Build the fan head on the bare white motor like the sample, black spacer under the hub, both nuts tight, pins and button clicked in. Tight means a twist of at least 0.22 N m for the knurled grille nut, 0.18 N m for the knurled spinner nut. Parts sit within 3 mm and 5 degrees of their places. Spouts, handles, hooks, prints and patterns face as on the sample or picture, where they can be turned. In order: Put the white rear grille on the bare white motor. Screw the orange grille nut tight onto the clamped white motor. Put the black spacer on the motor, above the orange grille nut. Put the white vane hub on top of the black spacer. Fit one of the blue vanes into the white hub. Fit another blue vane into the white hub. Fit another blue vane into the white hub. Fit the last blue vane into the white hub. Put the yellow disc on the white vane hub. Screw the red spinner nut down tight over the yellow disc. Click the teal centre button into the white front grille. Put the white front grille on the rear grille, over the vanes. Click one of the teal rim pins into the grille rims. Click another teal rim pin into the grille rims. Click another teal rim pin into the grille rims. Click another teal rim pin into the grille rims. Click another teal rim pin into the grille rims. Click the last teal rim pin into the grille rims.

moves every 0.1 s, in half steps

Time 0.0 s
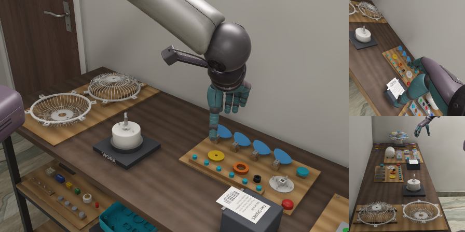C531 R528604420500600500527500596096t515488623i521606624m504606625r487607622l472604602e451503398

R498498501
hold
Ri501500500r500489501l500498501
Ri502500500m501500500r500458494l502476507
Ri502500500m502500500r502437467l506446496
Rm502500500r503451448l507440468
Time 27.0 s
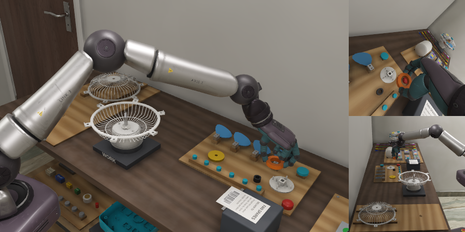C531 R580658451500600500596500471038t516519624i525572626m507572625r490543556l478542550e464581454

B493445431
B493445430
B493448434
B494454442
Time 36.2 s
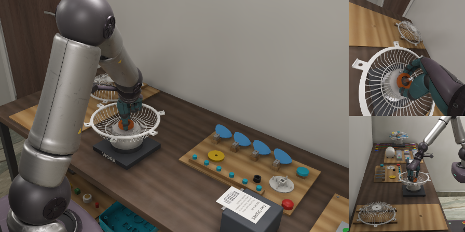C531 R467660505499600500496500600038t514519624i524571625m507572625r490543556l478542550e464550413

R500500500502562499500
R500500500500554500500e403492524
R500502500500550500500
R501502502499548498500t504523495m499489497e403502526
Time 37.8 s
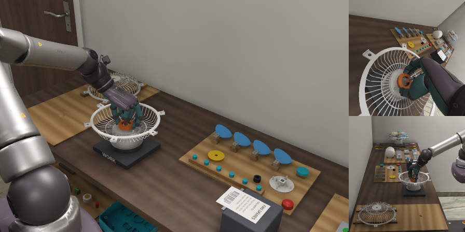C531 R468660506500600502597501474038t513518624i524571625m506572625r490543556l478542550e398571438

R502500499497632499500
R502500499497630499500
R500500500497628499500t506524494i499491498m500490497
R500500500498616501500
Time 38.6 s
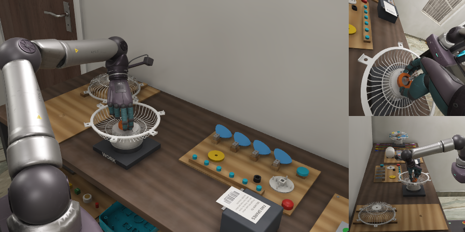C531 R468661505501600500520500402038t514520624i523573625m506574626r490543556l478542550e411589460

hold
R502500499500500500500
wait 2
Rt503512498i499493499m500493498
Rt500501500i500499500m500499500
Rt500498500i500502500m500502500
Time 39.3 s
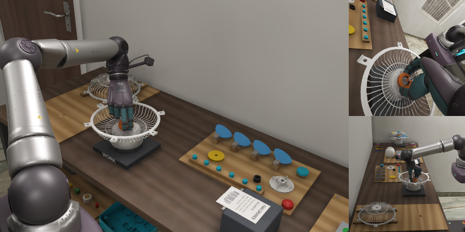C531 R468660505501600500519500402039t514519624i523573626m506574626r490543556l478542550e411589461

Rt501496500i500504500m500504500
R499500498t501491500i500509500m500509500r500499502l500499501
Rt501493500m501509499r500499504l500499503
Ri500504500m501504499l501498506
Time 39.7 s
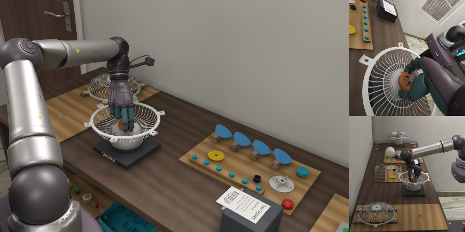C531 R468661505501600500519500402055t515512624i523582626m506583626r490542558l478541552e411590461

Rr500499506l500499504
R499496498500488500500l500500502
R499492498500464500500m500499500r500501503l500500502
R498490496500434500500r500500502
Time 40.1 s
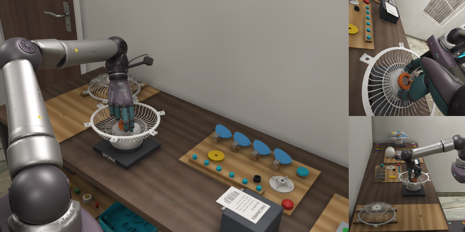C531 R468660506501600500525500403057t515511624i523582626m506583625r490541563l478540556e410589460

R500492496500404500500r500500502
R500494496500384500500r500499502l501500502
R500496496500374500500
R498496496500370500500
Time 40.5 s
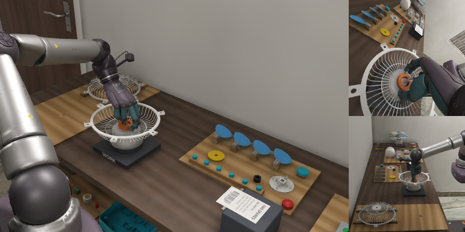C531 R468660505500600501575500434057t515511624i523582626m506583625r490541566l479540559e401580449

R498498496500368500500l500499501
R499498498499368498500
R498498496501368497500
R498498496502368499500
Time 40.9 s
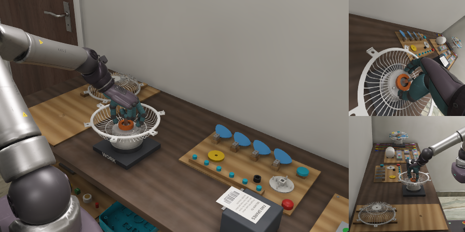C531 R468659505500600500600500494057t515511624i523582626m506583625r490541566l478539560e401566434

R498500496502366499500
R498500496502378499500
R499498498502398499500
R499496498503420501500
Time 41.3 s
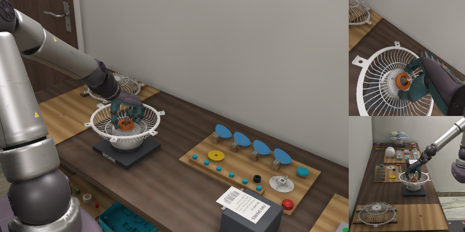C531 R468660505500600499574501568057t515511624i523582626m506583625r490541566l478539560e418553423

R499496498503432501500e603468468
R499494498503438501500
R501496497502444499500
R502494499502448499500e597490474
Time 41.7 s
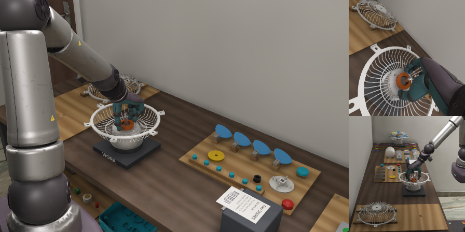C531 R467660505500600500544500590057t515511624i523582626m506583625r490541566l478539560e436548418

R501496497500450500500
R501496497501450502500e592500477
R501496497501450502500
R501496497501444502500
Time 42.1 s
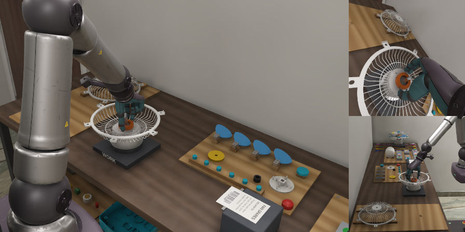C531 R467660505500600499520501598057t515511624i523582626m506583625r490541566l478539560e451547415

R499496498502432499500e601516481
R501496497502424499500
R499496498503410501500
R499496498501394502500
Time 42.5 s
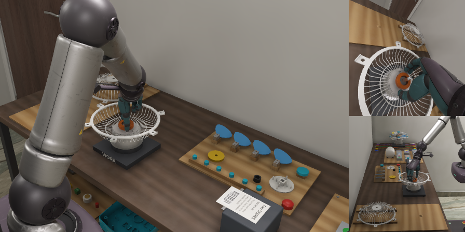C531 R467660505500600499475501597057t515511624i523582626m506583625r490541566l478539560e467551413

R501496497501380502500
R503496496503372501500
R503498496501368502500
R503500496501368502500
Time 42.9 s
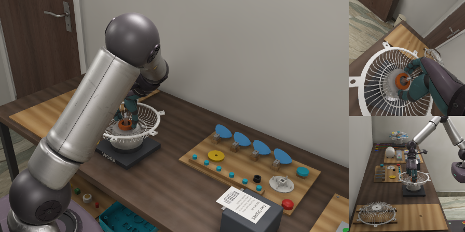C531 R467659505500600500418500558057t515511624i523582626m506583625r490541566l478539560e485561417

R503504496500378500500
R501508497500394500500
R500510496499422498500
hold
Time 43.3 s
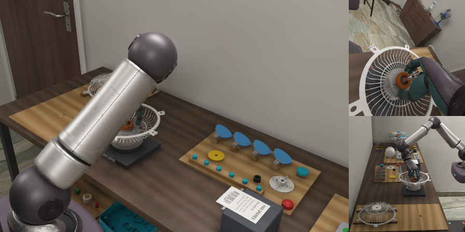C531 R467660505500600501400500498057t515511624i523582626m506583625r490541566l478539560e492573428

R501504497499482498500
R501500497
R501500497500498500500
hold
hold
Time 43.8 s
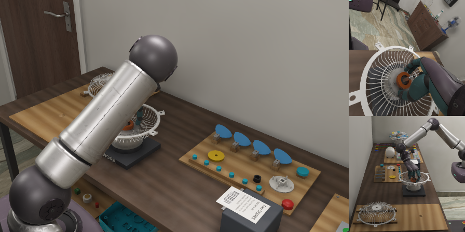C531 R467660505500600500401500489057t515511624i523582626m506583625r490541566l478539560e492575431

Rt500506500i500496499m500495500
hold
Ri500495500m500495500
Rt500504500i500496500m500495500
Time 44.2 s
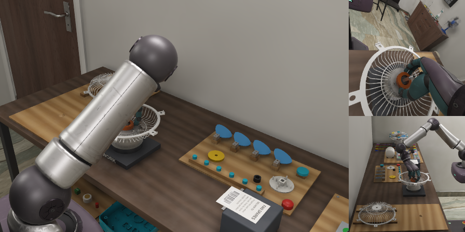C531 R467660505500600500401500489046t515516624i523577625m506577625r490541566l478539560e492575431

Rt500504500i500496500m500495500
Ri500501500m500495500
Rt500499500m500501500
Rt500506500i500496500m500496499r500500499l501500499
Rt501515497i500492499m500492497r500500497l501500497
Rt501521495i499489498m499489496
R501498497500504500500m499489497r500500497l501500497
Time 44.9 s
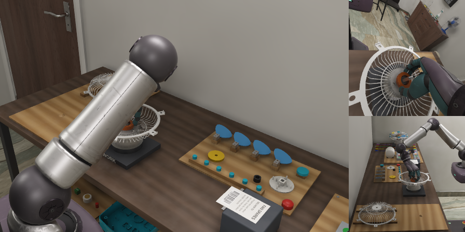C531 R467661505500600500401500489039t515521624i524576625m506574625r490540563l479539557e492575431

R501498497500526500500t501520495i499488498m499488497r500500497l501501497
R499498498500552500500m500488497
R499498498500584500500i499489498r500500497l500500498e479446445
R499498498500608500500l500500498
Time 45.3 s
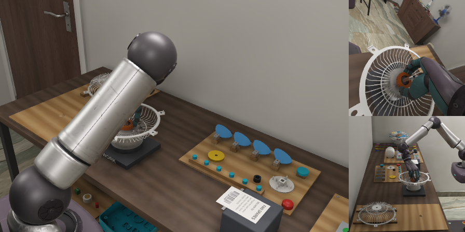C531 R467661505500600500401500514039t515520624i524575625m506574625r490540560l479540554e491571426

R501498497500624500500r500501497l500500498
R501498497500630500500
R501498497502632499500
R501498497502630499500t502521495r500501498l500501499
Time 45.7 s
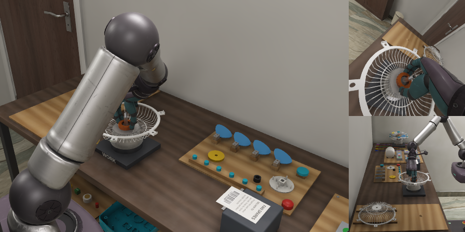C531 R467661505500600499435501576039t515520624i524574625m506573625r490541558l479540552e481558415

R501500497502614499500
R501500497502598499500
R501500497502584499500t503521495r499501499l500501499
R501498497502572499500e392476516
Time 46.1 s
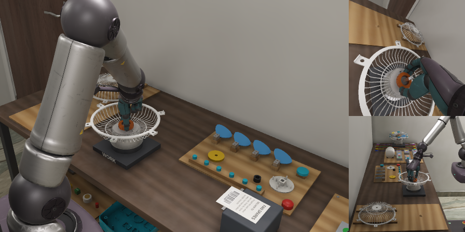C531 R467661505499600499485500599039t515520624i524574625m506573625r490542556l478541551e463550413

R501498497502562499500
R499500498500554500500e404492521
R499500498500550500500
R499500498500548500500
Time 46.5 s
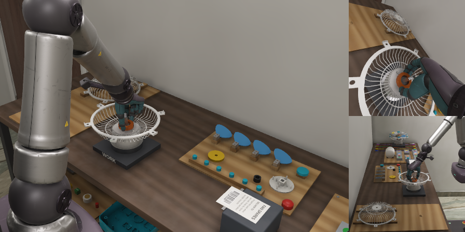C531 R467661505499600500524500597039t515520624i524574625m506573625r490543556l478542551e447547416

R499500498499548498500e399506524
R499500498499552498500
R501500497499556498500e392518528
R501498497499560498500e395524528
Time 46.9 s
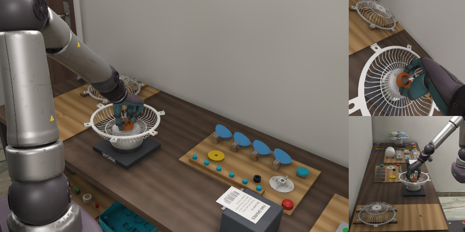C531 R467661505499600500551500586039t515520624i524574625m506573625r490543556l478541551e430549420

R501498497499562498500
R501500497499580498500
R501498497499602498500e372568550
R499498498499620498500
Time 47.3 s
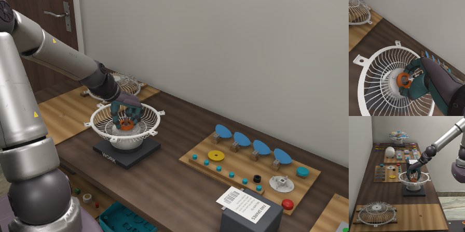C531 R467661505499600500583501556039t516520624i524575625m506573625r490543556l478541551e412556425

R500498500501628497500
R499498498501632497500
R499498498499632498500
R500500500500632500500
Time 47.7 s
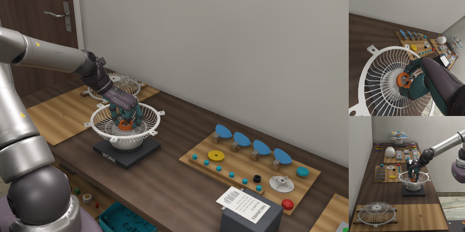C531 R467661505500600501600500495039t515520624i524574625m506573625r490543556l478541551e397571437

R500500500498632501500
R499500498499632503500
R499500498499630503500
R499498498499618503500
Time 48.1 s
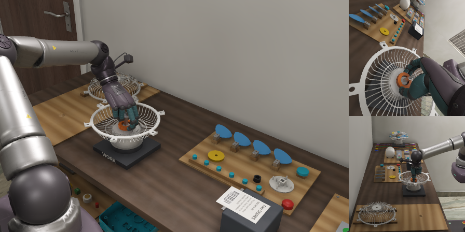C531 R467661505501600501562500421039t515520624i524575625m506574625r490543556l478541551e402584453

R502498499499600503500
R502498499499568503500
hold
hold
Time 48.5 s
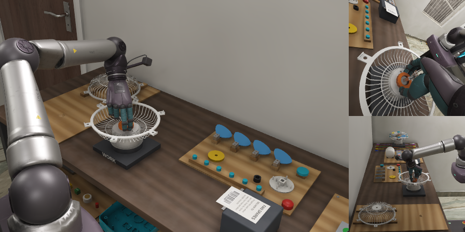C531 R467661505501600500521499402039t515520624i524575625m506574625r490543556l478541551e410589460

R501498497501504502500
hold
hold
Rt501513497i499494499m500494498
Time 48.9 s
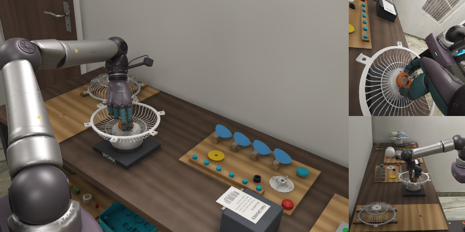C531 R467661505500600500519500402041t515519624i524576625m507575626r490543556l478541551e411589460

Rt500502500i500499500m500499500
Rt500498500i500502500m500502500
Rt500496500i500503500m500503500
Rt500492500i500507500m500508500r500499502l500499501
Ri500507500r501497503
Rt500496500i500503500m500504500r500499506l500499504
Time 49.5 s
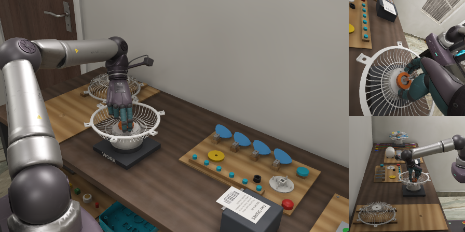C531 R467661505500600500519500402056t515512624i524583625m507582626r490540558l478541552e411589460

Rr500499504
R501498497500490500500l501499506
R501494497500468500500r500500502
R499490498500438500500r500500502l501499504
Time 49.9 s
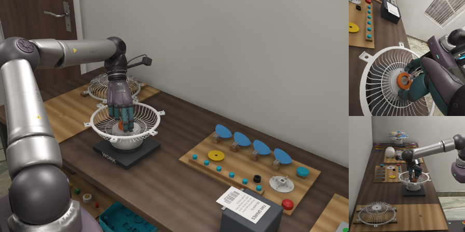C531 R467660505500600500529500404056t515511624i524582625m507582626r490540562l478539558e410589460

R499490498500408500500r500500502
R498492496500386500500r500500502
R501496497500374500500r500500502
R501498497502368499500r500500502
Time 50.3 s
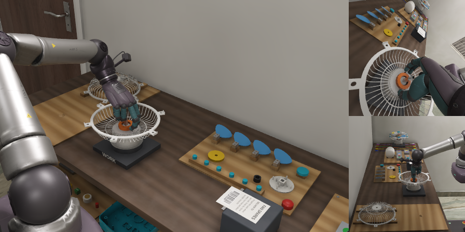C531 R467660505499600500580501440056t515511624i524582625m507582626r490540565l479539560e401580450

R501498497501368497500
R498498496501368497500
R498498496501368497500
R498500496500368500500
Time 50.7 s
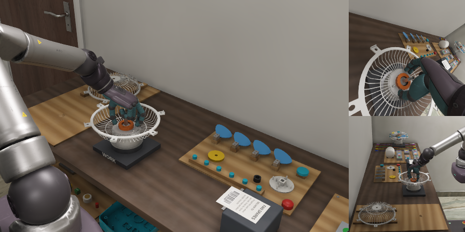C531 R467660505500600500599500511056t515511624i524582625m507582626r490540566l479539560e400566434

R500500496500368500500
R498500496503376501500
R499498498503396501500
R499496498504418500500
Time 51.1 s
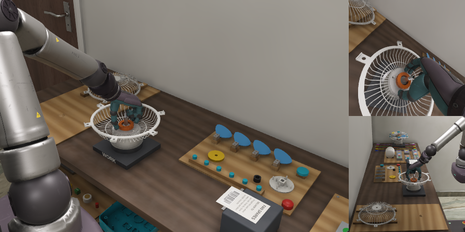C531 R467660505499600499570501571056t515511624i524582625m507582626r490540566l479539560e417553423

R500494500502432499500e599468468
R501496497502438499500
R501496497503442501500e599482473
R503496496503446501500
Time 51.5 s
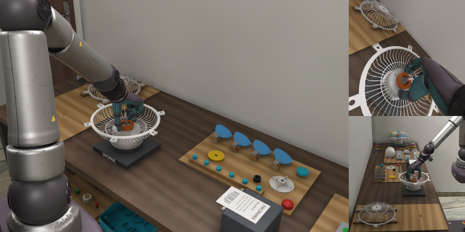C531 R467660505500600500541501591056t515511624i524582625m507582626r490540566l479539560e434548419

R502494499503450501500
R502496499502452499500
R501496497500452500500e590502478
R501498497500444500500e591508482
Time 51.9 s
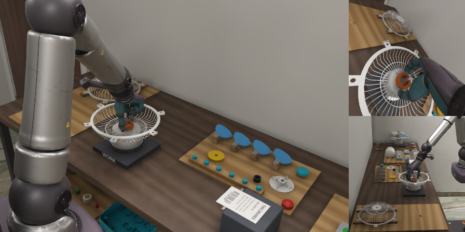C531 R467660505500600499514501599056t515511624i524582625m507582626r490540566l479539560e450547415

R499496498500434500500
R499496498501426502500e600522486
R501496497501416502500
R502496499503398501500
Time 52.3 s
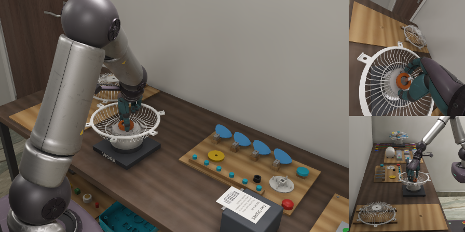C531 R467660505500600499471501596056t515511624i524582625m507582626r490540566l479539560e466550413

R502496499503382501500
R502496499503372501500
R503498496501370502500
R503500496501370502500e570576569
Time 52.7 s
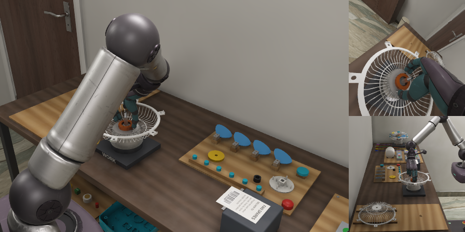C531 R467659505500600500415500553056t515511624i524582625m507582626r490540566l479539560e483560417

R503502496498376501500
R501508497498390501500
R500510496498414501500
R500508496500448500500
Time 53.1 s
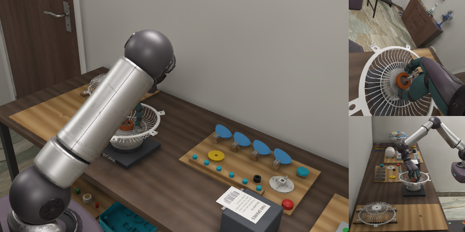C531 R467660505499600500400499495056t515511624i524582625m507582626r490540566l479539560e490572429

hold
R501500497
hold
hold
hold
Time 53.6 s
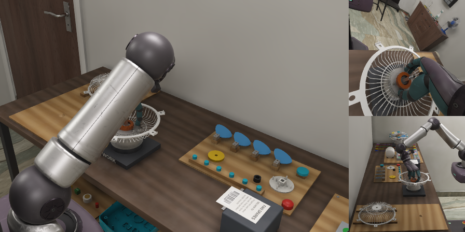C531 R467661505500600500401500489056t515511624i524582625m507582626r490540566l479539560e491574431

Rt500504500i500496500m500496500
Rt500505500i500495500m500495500
Rt500505500i500495500m500495500
Rt500504500i500495500m500495500
Rt500504500i500495500m500495500
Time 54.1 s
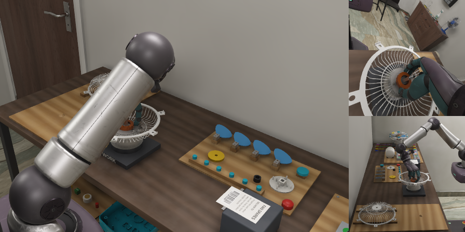C531 R467661505500600500401500489045t515517624i524576625m507577626r490540566l479539560e491574431

Rt500504500i500495500m500499500
Rt500504500i500501500
Rt500505500i500497500m500496499
Rt501513498i499493499m500491498r500500497l500501498
Rt501520495i499488497m499487496l501500497
R501498497500502500500r500500497l501500497
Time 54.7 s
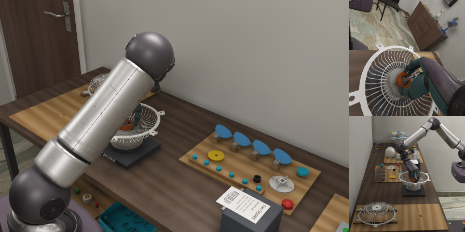C531 R467661505500600500401500489039t515520624i524574625m507575626r490540564l479539558e491574431

R501498497500520500500t502521495i499488498m499487496r500500497l501501497
R501498497500546500500r500500497l501500498
R500498496500578500500r500500497l500500498
R501498497500606500500r500501497l500500498
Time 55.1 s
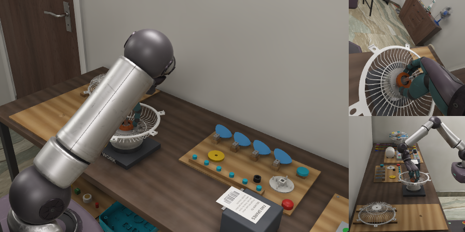C531 R467661505500600500400500504039t515520624i524574625m506574625r490540561l479540555e490570427

R501498497500622500500
R501498497500630500500m500488497r500501498l500501498
R500498496500632500500
R500500496502630499500
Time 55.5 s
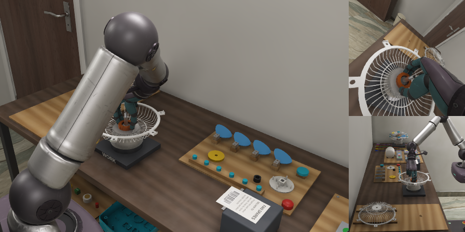C531 R467661505500600499432500574039t514520624i524573625m506574625r490541558l479540552e481558416

R500500496502618499500r500501499l500501499
R500500496502600499500
R500500496500586500500
R498500496500576500500r499501499e392476516
